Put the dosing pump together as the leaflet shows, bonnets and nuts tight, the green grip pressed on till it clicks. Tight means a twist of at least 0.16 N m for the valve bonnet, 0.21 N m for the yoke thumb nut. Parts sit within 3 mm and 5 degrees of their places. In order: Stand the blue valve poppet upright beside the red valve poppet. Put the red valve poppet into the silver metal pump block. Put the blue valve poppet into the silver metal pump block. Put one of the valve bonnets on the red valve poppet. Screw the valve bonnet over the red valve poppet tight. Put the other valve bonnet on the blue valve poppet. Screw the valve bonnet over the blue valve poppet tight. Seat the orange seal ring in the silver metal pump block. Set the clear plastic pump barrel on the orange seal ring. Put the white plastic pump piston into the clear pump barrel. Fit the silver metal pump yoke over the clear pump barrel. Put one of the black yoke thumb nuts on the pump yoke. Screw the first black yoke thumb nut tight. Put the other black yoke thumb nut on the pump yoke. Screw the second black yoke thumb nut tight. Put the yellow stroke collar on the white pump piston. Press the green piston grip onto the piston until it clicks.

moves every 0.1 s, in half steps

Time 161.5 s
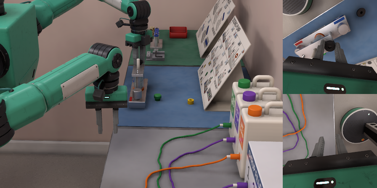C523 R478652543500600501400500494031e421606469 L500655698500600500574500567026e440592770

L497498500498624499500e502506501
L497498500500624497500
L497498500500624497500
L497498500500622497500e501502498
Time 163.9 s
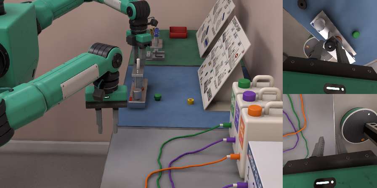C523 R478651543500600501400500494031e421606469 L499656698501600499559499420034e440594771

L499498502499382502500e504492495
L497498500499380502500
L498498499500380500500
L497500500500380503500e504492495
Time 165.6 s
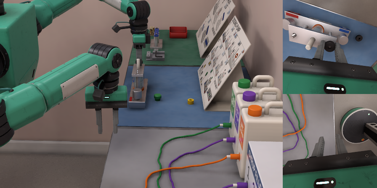C523 R478652543500600501400500494031e421606469 L499656698501600499501501600027e440591770

L499498502500600500500
L497498500498600499500e503506500
L497498500500600497500
L498498499500600497500
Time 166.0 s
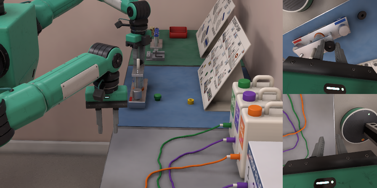C523 R478651543500600501400500494031e421606469 L499656698501600499567500574027e440592771

L498498499501600498500e504502498
L498498499501600498500
L498498499501600498500
L497498500500598497500e504506498
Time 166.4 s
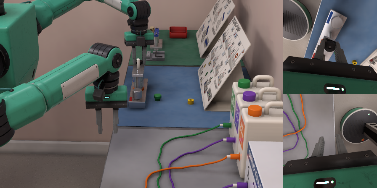C523 R478652543500600501400500494031e421606469 L499656698500600499599500511027e440593771

L497498500500588497500
L497498500500576497500
L497498500500570497500
L497498500500570497500e501500498
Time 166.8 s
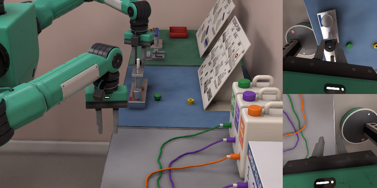C523 R478652543500600501400500494031e421606469 L500656698500600499589500455027e440594771

L497498500500570497500
L497498500500568497500
L497498500500568497500
L497498500500568497500e500500500
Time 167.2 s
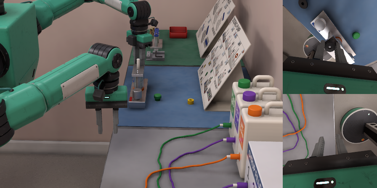C523 R478652543500600501400500494031e421606469 L500656698500600500562500421027e441595771

L497498500498570499500
L497498500498568499500
L497498500500494500500
hold
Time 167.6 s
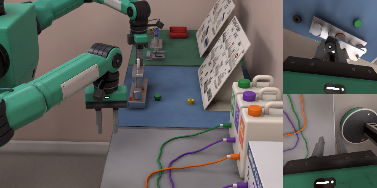C523 R478651543500600501400500494031e421606469 L500656698501600499529499404027e440595771

hold
hold
hold
L499498502500510500500
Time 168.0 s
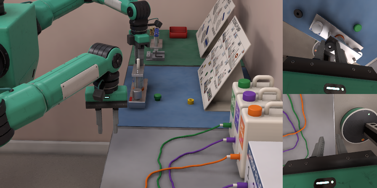C523 R478652543500600501400500494031e421606469 L500656698501600499537499407026e440595771

L499498502500522500500e504494495
L499498502500528500500
L499498502500526500500
L499498502501518498500
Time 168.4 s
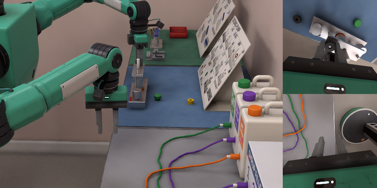C523 R478652543500600501400500494031e421606469 L500656698501600499520499402026e440595771

hold
hold
L499498502500514500500
L499498502500522500500
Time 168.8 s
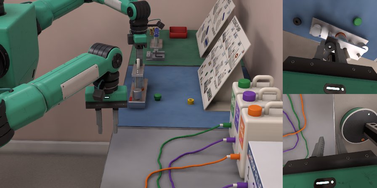C523 R478652543500600501400500494031e421606469 L500656698501600500514500401026e440595771

L499498502500518500500
hold
hold
L497498500500502500512
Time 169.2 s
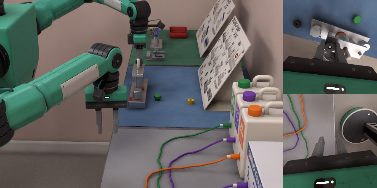C523 R478652543500600501400500494031e421606469 L500656698501600500509500400028e441595771

hold
hold
hold
L497496500
L497486500
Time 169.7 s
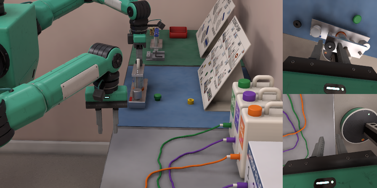C523 R478652543500600501400500494031e421606469 L500655698501600500508500400038e441595771

L499470502
L500446500
L499428502500496500500e498472496
L497442513500472500500e493478499
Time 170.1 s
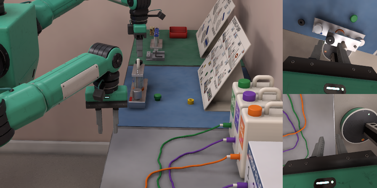C523 R478651543500600501400500494031e421606469 L500644699501600500511500401038e440592771

L497468526500444500500e484490507
L498498537500424500500e480504512
L498512543502414501500e476506516
L497522544502410501500
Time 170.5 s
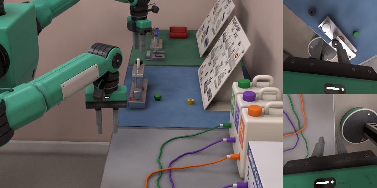C523 R478651543500600501400500494031e421606469 L499644706500600500562500422038e435592773

L497524541500410500503
L495532540500410500500
L495538543500410500500e479518513
L497546541500410500500e480516512
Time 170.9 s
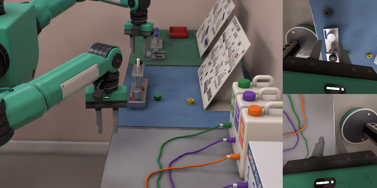C523 R478651543500600501400500494031e421606469 L499650714500600500595500468041e430596777

L497552541501410498500e481516510
L495556540500412500500
L497556539500412500500
L497560541500412500500
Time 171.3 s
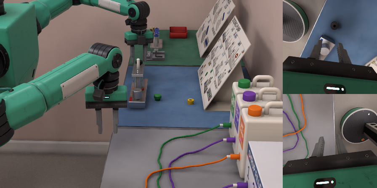C523 R478652543500600501400500494031e421606469 L499662723500600500595500532041e425600780

L497560541500414500500
L498552537500424500500e488510505
L498542527500438500500
L497528516501462498500
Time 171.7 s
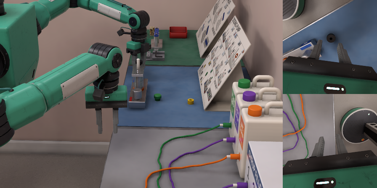C523 R478652543500600501400500494031e421606469 L499674731500600500561500579041e421603781

L496520507500482500500
L497510503500494500500
hold
hold
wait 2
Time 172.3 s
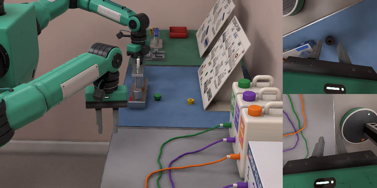C523 R478651543500600501400500494031e421606469 L499676732500600500557500582041e421604781

hold
L498496499
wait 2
L498498499
hold
L498500499
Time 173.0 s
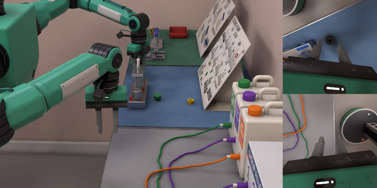C523 R478652543500600501400500494031e421606469 L499676731500600500557500582041e421604781

L500508500
L500518500
L498528499
L498534499
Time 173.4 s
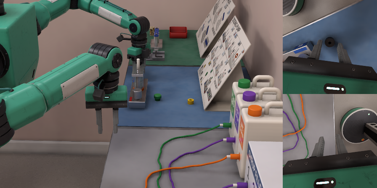C523 R478652543500600501400500494031e421606469 L499681731500600500557500582041e422605781

L498530499
L497520500
L497508500
L497502500
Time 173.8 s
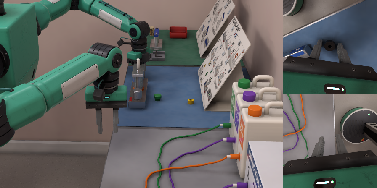C523 R478652543500600501400500494031e421606469 L499685731500600500557500582041e423606781

hold
L498498499500500500474
hold
hold
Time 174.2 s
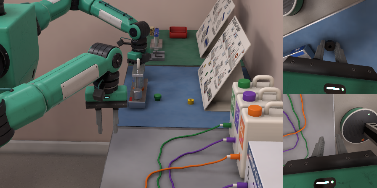C523 R478652543500600501400500494031e421606469 L499685731500600500557500582026e423606781

hold
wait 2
L497484500
L498468499
L499444494500494500500
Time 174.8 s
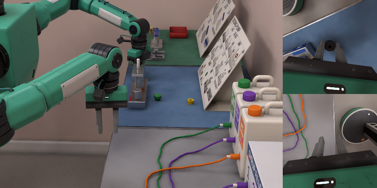C523 R478651543500600501400500494031e421606469 L499681731500600500557500582026e422605781

L499426486500486500500
L497408472502470501500e511470493
L499398457502454501500
L499394442500436500500
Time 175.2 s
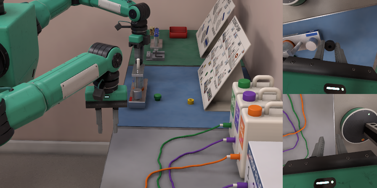C523 R478651543500600501400500494031e421606469 L499661724500600500534500594026e424600780

L497400435500422500500
L498412431500416500500e543458473
L498430428500416500500e543450470
L497446425500414500500
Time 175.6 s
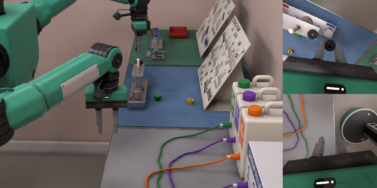C523 R478652543500600501400500494031e421606469 L499646712500600500482500598026e431592776

L496460424500412500500
L496472424500410500500
L497482425500410500500e546462460
L497490425498410499500e544460456
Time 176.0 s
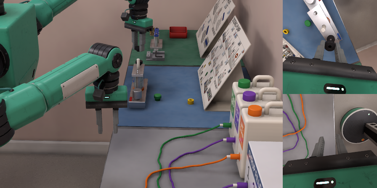C523 R478652543500600501400500494031e421606469 L499640694500600501422499562026e440584768

L496496427498410499500
L496498429500412500500
L497504438500416500500
L498524449500434500500
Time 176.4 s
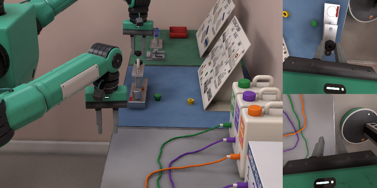C523 R478652543500600501400500494031e421606469 L499640679500600501400500505026e449577759

L497544463498456499500e530496470
L497546479498478499500
L496532492
L496516499
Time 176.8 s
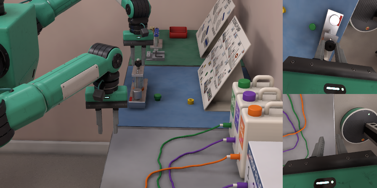C523 R478652543500600501400500494031e421606469 L499649675500600500400500491026e454578755

hold
hold
hold
L499500502
L499504502
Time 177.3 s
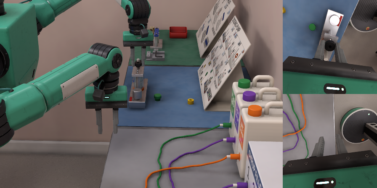C523 R478652543500600501400500494031e421606469 L499649675500600500400500492026e454578755

L496508502500500497500
L494510501
L497510500
L497508500
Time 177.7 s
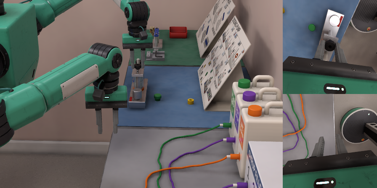C523 R478652543500600501400500494031e421606469 L498651675501600500400501492026e454579756

L497508500
L497508500
L499508502
L499508502
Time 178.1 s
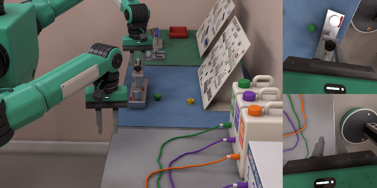C523 R478652543500600501400500494031e421606469 L498654675501600500400501491026e454580755

L499506502
hold
L497500500
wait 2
L497500500500548500500
